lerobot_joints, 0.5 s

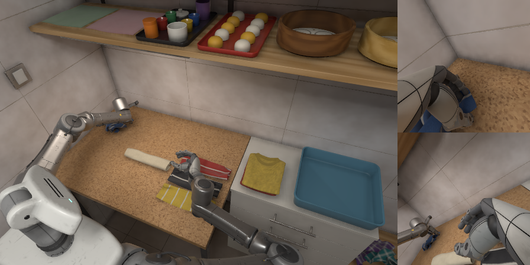R joints 41 59 -63 132 -6 -35 151, 553 -27 991, 11 95 -29, 99 -12 0, 29, tips 15 28 134, 26 73 136, 7 73 135, -11 43 71. L joints 80 46 -113 50 75 -47 102, 855 496 817, 13 -7 -99, -50 -87 -1, 39, tips 14 -23 134, 26 -79 135, 7 -78 135, -11 -43 72. Torso joints 647. Base. Camera -13 -437 1806, 64 33 -69, 41 -91 -5
{"right_j1.pos": 41.2, "right_j2.pos": 58.6, "right_j3.pos": -62.9, "right_j4.pos": 132.0, "right_j5.pos": -6.1, "right_j6.pos": -35.0, "right_j7.pos": 151.3, "right_grip.pos": 28, "right_thumb_x.pos": 14.8, "right_thumb_y.pos": 27.8, "right_thumb_z.pos": 134.4, "right_index_x.pos": 25.5, "right_index_y.pos": 73.3, "right_index_z.pos": 135.6, "right_middle_x.pos": 6.8, "right_middle_y.pos": 73.4, "right_middle_z.pos": 135.2, "right_ring_x.pos": -11.0, "right_ring_y.pos": 43.3, "right_ring_z.pos": 71.1, "left_j1.pos": 80.4, "left_j2.pos": 46.4, "left_j3.pos": -113.1, "left_j4.pos": 49.6, "left_j5.pos": 74.8, "left_j6.pos": -47.4, "left_j7.pos": 102.1, "left_grip.pos": 38, "left_thumb_x.pos": 14.0, "left_thumb_y.pos": -22.6, "left_thumb_z.pos": 134.1, "left_index_x.pos": 25.5, "left_index_y.pos": -78.7, "left_index_z.pos": 135.3, "left_middle_x.pos": 6.8, "left_middle_y.pos": -77.8, "left_middle_z.pos": 134.6, "left_ring_x.pos": -10.6, "left_ring_y.pos": -43.1, "left_ring_z.pos": 71.5, "t1.pos": 646.5, "forward.pos": 0.0, "left.pos": 0.0, "turn_left.pos": 0.0}

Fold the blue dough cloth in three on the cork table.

{"right_j1.pos": 41.3, "right_j2.pos": 58.5, "right_j3.pos": -62.9, "right_j4.pos": 132.0, "right_j5.pos": -6.0, "right_j6.pos": -34.9, "right_j7.pos": 151.3, "right_grip.pos": 29, "right_thumb_x.pos": 14.4, "right_thumb_y.pos": 27.0, "right_thumb_z.pos": 134.5, "right_index_x.pos": 25.9, "right_index_y.pos": 73.3, "right_index_z.pos": 135.9, "right_middle_x.pos": 6.8, "right_middle_y.pos": 73.4, "right_middle_z.pos": 135.2, "right_ring_x.pos": -10.7, "right_ring_y.pos": 43.5, "right_ring_z.pos": 70.7, "left_j1.pos": 79.6, "left_j2.pos": 45.2, "left_j3.pos": -112.4, "left_j4.pos": 46.7, "left_j5.pos": 76.6, "left_j6.pos": -47.0, "left_j7.pos": 99.5, "left_grip.pos": 26, "left_thumb_x.pos": 15.4, "left_thumb_y.pos": -29.5, "left_thumb_z.pos": 134.1, "left_index_x.pos": 25.5, "left_index_y.pos": -71.1, "left_index_z.pos": 135.3, "left_middle_x.pos": 6.8, "left_middle_y.pos": -72.4, "left_middle_z.pos": 135.7, "left_ring_x.pos": -10.6, "left_ring_y.pos": -43.4, "left_ring_z.pos": 71.2, "t1.pos": 646.2, "forward.pos": 0.1, "left.pos": 0.0, "turn_left.pos": 0.0}
